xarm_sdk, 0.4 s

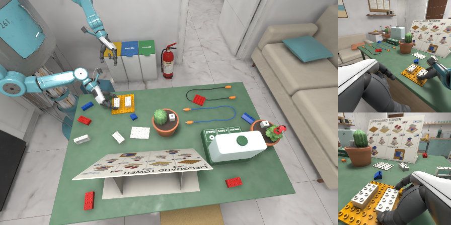R 544 -162 18, 63 16 -76, 27 -96 2, 37, tips 23 12 124, 19 83 126, 6 45 63. L 475 42 133, -11 -61 -79, -98 18 0, 46, tips 15 -5 124, 15 -89 125, 6 -43 74. Base. Camera 905 -634 756, -5 52 -85, 99 12 1
right.set_servo_cartesian([544.4, -162.3, 18.2, 178.8, -40.4, 16.4])
right.set_gripper_position(330)
right.move_thumb(22.9, 11.8, 124.4)
right.move_index(19.3, 83.3, 125.5)
right.move_middle(6.3, 44.8, 62.7)
left.set_servo_cartesian([475.2, 42.1, 132.6, -179.9, -38.2, -100.3])
left.set_gripper_position(410)
left.move_thumb(14.8, -4.9, 124.2)
left.move_index(15.2, -88.9, 125.2)
left.move_middle(6.4, -43.5, 73.8)
base.move(0.0, 0.0, 0.0)

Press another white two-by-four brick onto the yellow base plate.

right.set_servo_cartesian([545.0, -163.0, 13.1, 179.2, -38.7, 15.5])
right.set_gripper_position(329)
right.move_thumb(22.9, 10.6, 124.3)
right.move_index(19.3, 84.4, 125.5)
right.move_middle(6.3, 44.8, 62.6)
left.set_servo_cartesian([475.9, 41.7, 132.2, -180.0, -38.2, -100.2])
left.set_gripper_position(407)
left.move_thumb(15.0, -4.8, 124.1)
left.move_middle(6.4, -43.7, 73.7)
base.move(-0.1, 0.0, 0.0)
